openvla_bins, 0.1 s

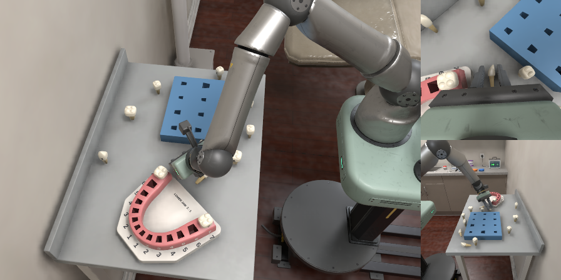R -81 51 1031, -41 3 91, 76 -54 36, 28. Base. Camera 904, 0 -57 -82

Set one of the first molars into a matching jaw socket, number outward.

124 119 125 126 122 120 107 128 128 128
